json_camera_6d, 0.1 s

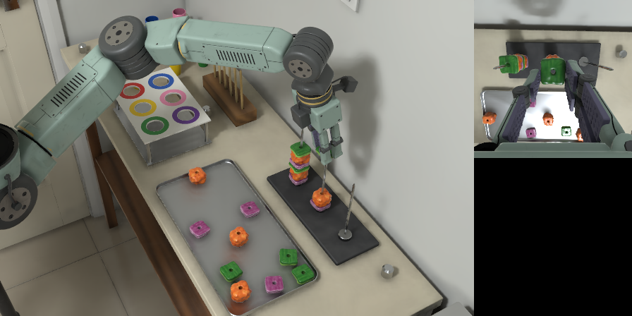R 172 -24 1226, 22 61 76, 49 61 -62, 34. Base. Camera 1049, -1 -71 -70
{"arm": {"position": [0.172, -0.024, 1.226], "rotation": [0.846, -0.506, 0.165, 0.487, 0.611, -0.624], "gripper": 0.034}, "base": [0.000, 0.000, 0.000]}

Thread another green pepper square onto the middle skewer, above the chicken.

{"arm": {"position": [0.174, -0.022, 1.230], "rotation": [0.846, -0.509, 0.161, 0.487, 0.611, -0.624], "gripper": 0.032}, "base": [0.000, 0.000, 0.000]}
